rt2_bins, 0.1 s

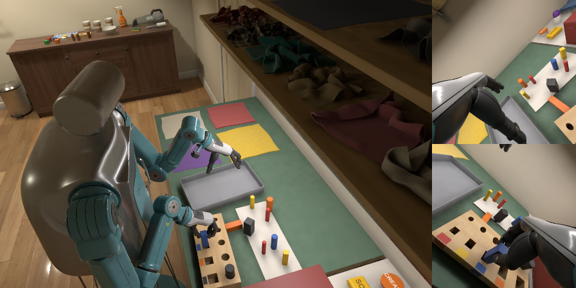R 310 -62 110, 0 0 -100, 100 0 0, 18, tips 15 28 124, 22 60 126, 4 62 125. L 428 117 243, 0 0 -100, -100 0 0, 96, tips 15 12 123, 21 -106 124, 4 -106 125. Base. Camera 265 -756 1033, 13 79 -60, 98 -20 -6

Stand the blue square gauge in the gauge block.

0 129 128 127 128 128 128 246 128 128 128 128 128 128 128 128 128 128 128 128 128 128 128 0 128 128 128 128 128 128 128 128 128 128 128 128
